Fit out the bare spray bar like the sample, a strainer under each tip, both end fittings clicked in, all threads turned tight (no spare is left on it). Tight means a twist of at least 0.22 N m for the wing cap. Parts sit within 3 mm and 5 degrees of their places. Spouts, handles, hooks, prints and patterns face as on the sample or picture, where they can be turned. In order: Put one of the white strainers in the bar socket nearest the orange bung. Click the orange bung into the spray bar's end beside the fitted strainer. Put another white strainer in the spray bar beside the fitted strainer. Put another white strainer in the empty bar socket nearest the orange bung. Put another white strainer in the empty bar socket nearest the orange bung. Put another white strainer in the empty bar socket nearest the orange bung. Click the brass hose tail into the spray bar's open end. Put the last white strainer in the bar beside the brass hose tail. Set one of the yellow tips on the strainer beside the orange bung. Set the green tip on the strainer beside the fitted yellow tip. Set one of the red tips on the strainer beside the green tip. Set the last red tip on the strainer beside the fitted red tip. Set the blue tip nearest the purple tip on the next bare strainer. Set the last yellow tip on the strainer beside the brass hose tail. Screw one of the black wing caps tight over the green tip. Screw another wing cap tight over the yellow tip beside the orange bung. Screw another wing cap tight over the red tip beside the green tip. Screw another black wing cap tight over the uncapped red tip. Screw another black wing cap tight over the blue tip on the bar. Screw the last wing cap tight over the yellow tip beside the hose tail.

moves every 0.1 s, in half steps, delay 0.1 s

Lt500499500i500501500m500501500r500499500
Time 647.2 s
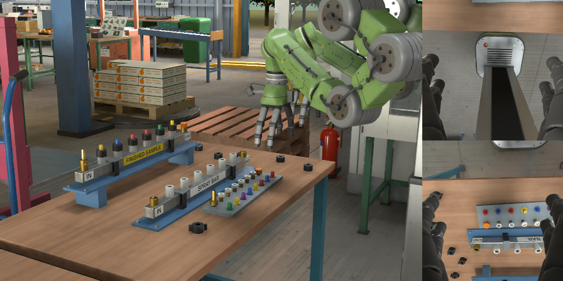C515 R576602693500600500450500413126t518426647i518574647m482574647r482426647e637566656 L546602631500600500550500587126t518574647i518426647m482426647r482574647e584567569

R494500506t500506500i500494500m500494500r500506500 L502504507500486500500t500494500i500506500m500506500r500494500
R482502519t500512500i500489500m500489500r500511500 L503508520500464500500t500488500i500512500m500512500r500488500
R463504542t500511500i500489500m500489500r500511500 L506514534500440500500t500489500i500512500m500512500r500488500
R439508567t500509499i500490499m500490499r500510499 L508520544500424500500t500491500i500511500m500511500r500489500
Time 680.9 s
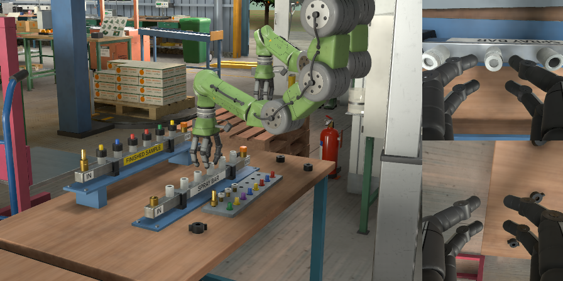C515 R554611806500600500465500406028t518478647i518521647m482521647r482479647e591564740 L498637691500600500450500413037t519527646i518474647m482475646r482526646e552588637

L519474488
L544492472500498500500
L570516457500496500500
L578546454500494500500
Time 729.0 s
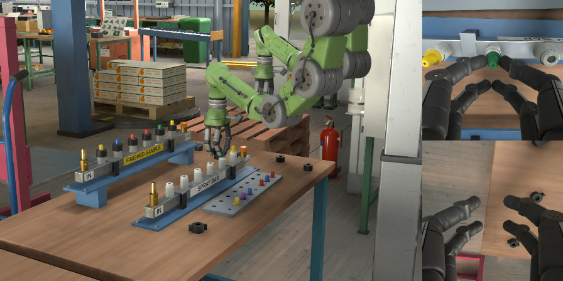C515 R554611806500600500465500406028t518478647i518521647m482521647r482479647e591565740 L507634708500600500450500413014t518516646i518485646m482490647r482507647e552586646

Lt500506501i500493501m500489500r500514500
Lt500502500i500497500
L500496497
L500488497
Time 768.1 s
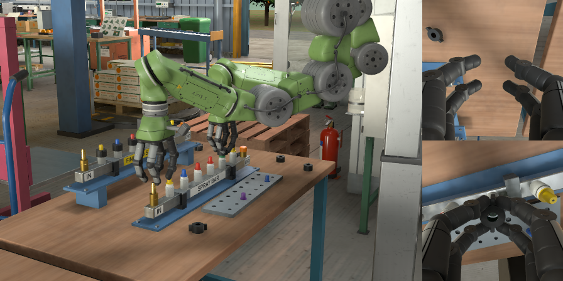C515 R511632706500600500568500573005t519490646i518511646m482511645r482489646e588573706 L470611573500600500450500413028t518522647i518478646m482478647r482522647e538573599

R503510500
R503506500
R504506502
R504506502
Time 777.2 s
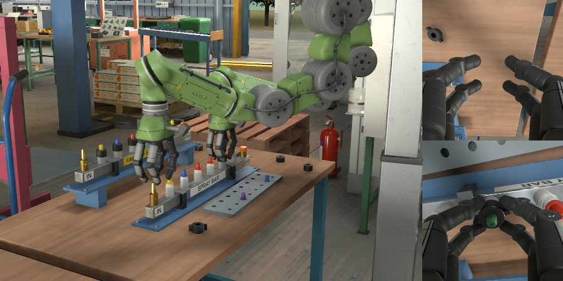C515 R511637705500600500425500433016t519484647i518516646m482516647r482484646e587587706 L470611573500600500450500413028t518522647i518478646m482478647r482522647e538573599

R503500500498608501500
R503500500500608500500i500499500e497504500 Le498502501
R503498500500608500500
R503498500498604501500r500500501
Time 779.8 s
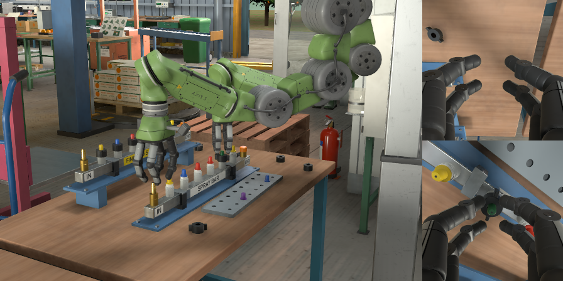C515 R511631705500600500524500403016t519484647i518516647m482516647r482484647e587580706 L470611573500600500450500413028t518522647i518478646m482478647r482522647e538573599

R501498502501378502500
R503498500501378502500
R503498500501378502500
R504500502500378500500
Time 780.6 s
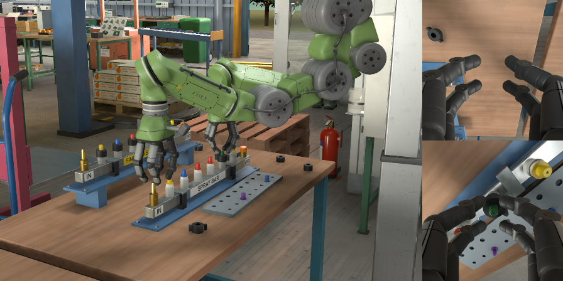C515 R511631705500600500590500544016t519484647i518516647m482516647r482484647e588574706 L470611573500600500450500413028t518522647i518478646m482478647r482522647e538573599

R501500502500396500500
R502504503500420500500
R504522502500454500500
R503534500501482502500
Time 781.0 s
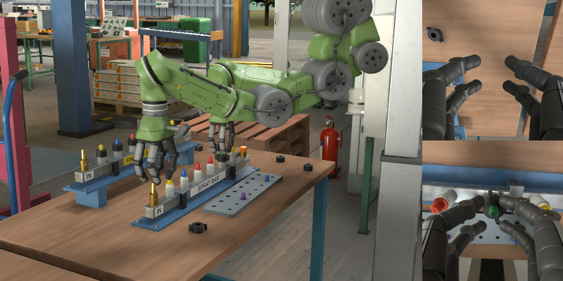C515 R511631705500600500536500593016t519484647i518516647m482516647r482484647e588571706 L470611573500600500450500413028t518522647i518478646m482478647r482522647e538573599

R503528500
hold
hold
hold
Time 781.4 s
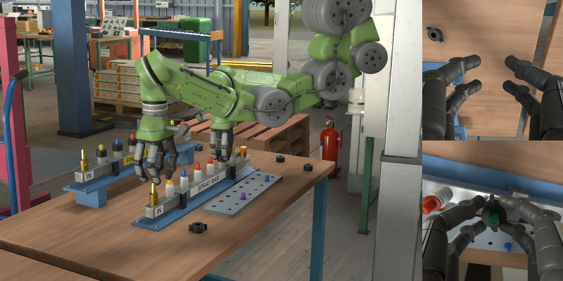C515 R511636705500600500529500596016t519484647i518516647m482516647r482484647e588573706 L470611573500600500450500413028t518522647i518478646m482478647r482522647e538573599

R503502500500522500500t499506500i500494500r500506500
R503504500500548500500
R503504500498576501500t500506500i500499500r500506500
R503502500498596501500t500503498i500496498m500496498r500503498
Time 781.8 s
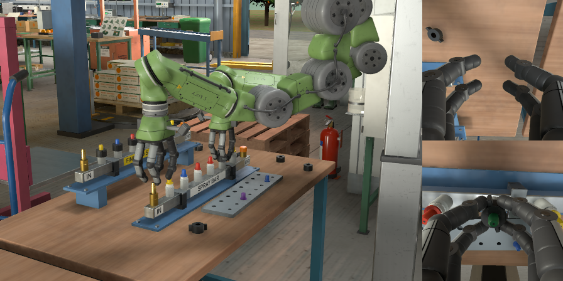C515 R511636705500600500557500582010t518488647i518514648m482517647r482488647e588575706 L470611573500600500450500413028t518522647i518478646m482478647r482522647e538573599

R504502502497606500500t500506497i500488495m500488496r500509496
R504502502499608498500t500510495i500482492m500483493r500514493
R504502499499608498500t500511495i500481492m500483493r500516493
R503500498500610500500t500511495i500483493m500485494
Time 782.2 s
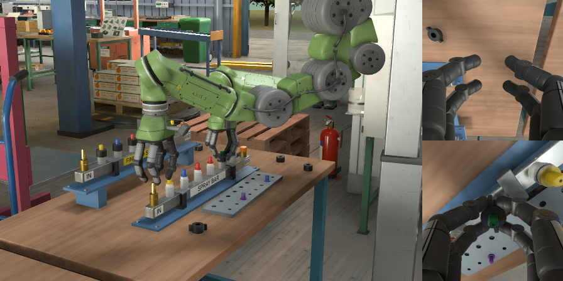C515 R511637706500600500596500528007t518489646i518512646m482513646r482488646e588577706 L470611573500600500450500413028t518522647i518478646m482478647r482522647e538573599

R502500499500610500500r500516493
R502500499498610501500m500488495r500515493
R502498499498608501500i500484493
R502498499500608500500
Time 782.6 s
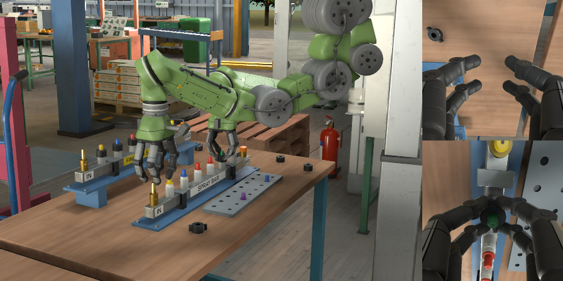C515 R511637706500600500587500451006t519490646i518511646m482512645r482489646e588580706 L470611573500600500450500413028t518522647i518478646m482478647r482522647e538573599

R502498499500608500500
R502498499498610501500
R502498499498610501500
R502498499498610501500
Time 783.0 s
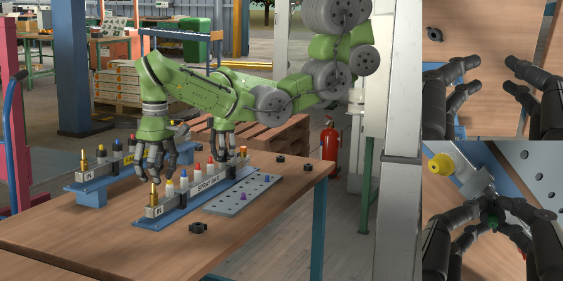C515 R511637706500600500527500404006t519490646i518511646m482512645r482489646e588583706 L470611573500600500450500413028t518522647i518478646m482478647r482522647e538573599

R502498499498608501500
R502498499498608501500
R502498499500608500500
R502498499500606500500
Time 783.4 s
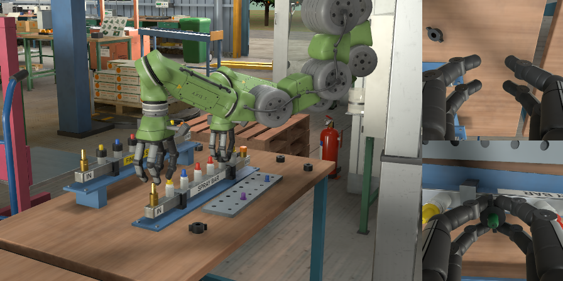C515 R511637706500600500451500413006t519490646i518511646m482512645r482489646e588586706 L470611573500600500450500413028t518522647i518478646m482478647r482522647e538573599

R502498499498588501500
R502498499498566501500
R502498499500554500500
R502498499500548500500
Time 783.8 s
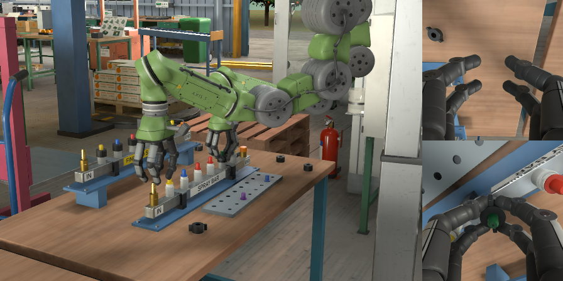C515 R511637706500600500411500455006t519490646i518511646m482512645r482489646e587588706 L470611573500600500450500413028t518522647i518478646m482478647r482522647e538573599

R502498499500546500500
R500498500498546501500
R502498499498546501500
R502498499501546502500
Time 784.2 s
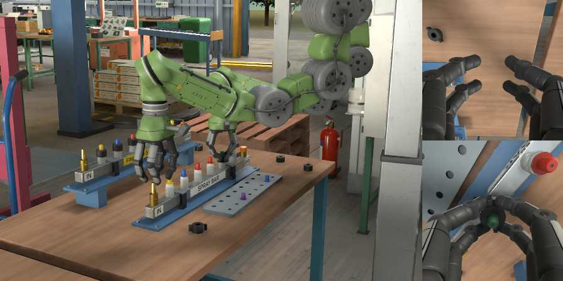C515 R511637706500600500400500491006t519489646i518511646m482512645r482490646e587589706 L470611573500600500450500413028t518522647i518478646m482478647r482522647e538573599

R502498499500546500500
R500498500500546500500
R500498500500536500500
R503498500500488500500t500512495i500486494r500513494
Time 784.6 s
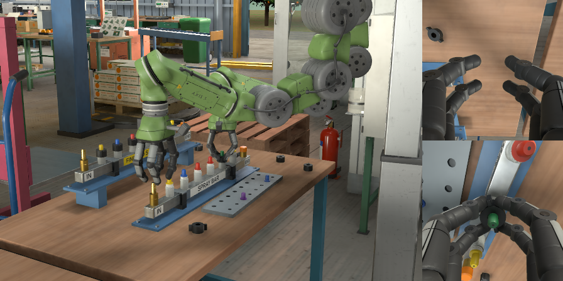C515 R511637706500600500401500517006t518488646i518511646m482513645r482490646e587590706 L470611573500600500450500413028t518522647i518478646m482478647r482522647e538573599

hold
hold
Ri500484493
hold
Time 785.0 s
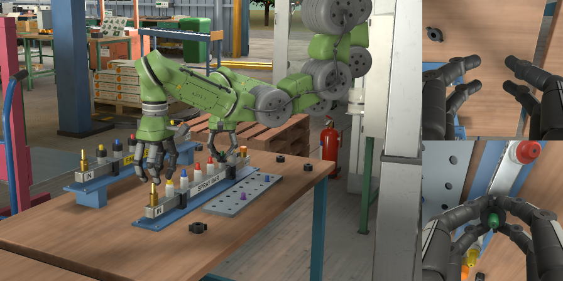C515 R511637706501600500400501508005t519490646i518511646m482512645r482490646e587590706 L470611573500600500450500413028t518522647i518478646m482478647r482522647e538573599

Rt500506497i500490496m500493497r500509496
Rt500501500i500498500m500499500r500502500
R503496500501500502500t500499500i500501500m500501500r500499500
Rt500499500i500501500m500501500r500499500
R503490500t500498499i500501499m500502499r500499499
R503476500t500498499i500502499m500502499r500498499
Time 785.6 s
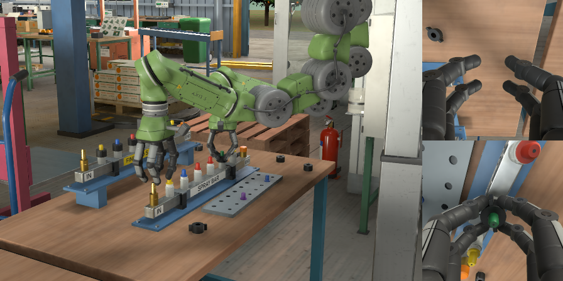C515 R511637706500600500400500509009t519488646i518513647m482513646r482488647e587590706 L470611573500600500450500413028t518522647i518478646m482478647r482522647e538573599

R502460509498490501500t500491500i500507500m500508500r500492500
R503452530500464500500t499489501i500511500m500512501r500488500
R503458550500440500500i500508500m500509501r500491500
R501476564500422500500i500504500m500503501r500495500
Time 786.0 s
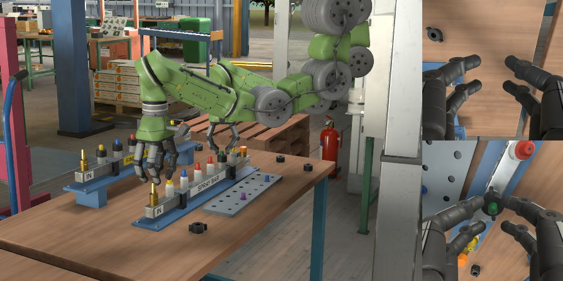C515 R511629709499600500400499491028t519478646i518522646m482523646r482478646e586586707 L470611573500600500450500413028t518522647i518478646m482478647r482522647e538573599

R501494572502414499500
R502504573502410499500
R501508572502410499500
R502514573503410500500
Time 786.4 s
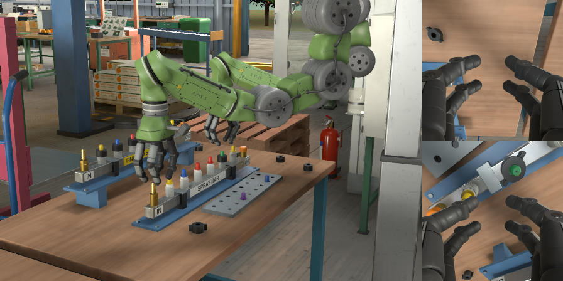C515 R511628724500600499424500435032t518476647i518524646m482524647r482476646e585583711 L470611573500600500450500413028t518522647i518478646m482478647r482522647e538573599

R504520572501410502500
R507524572501410502500
R510526570501410502500
R517528570503408500500
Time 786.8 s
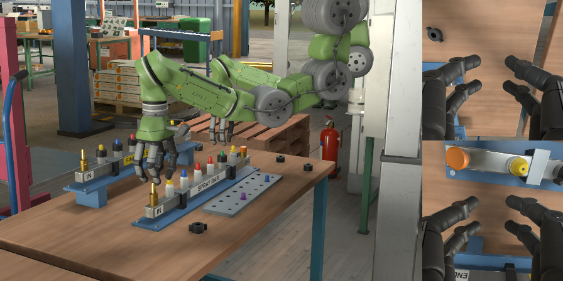C515 R512632739500600499479499402032t518476647i518524646m482524647r482476646e584582715 L470611573500600500450500413028t518522647i518478646m482478647r482522647e538573599

R526526568503410500500e506490518 Le498502501
R530526567503410500500
R534526565501410502500
R535528564500410500500
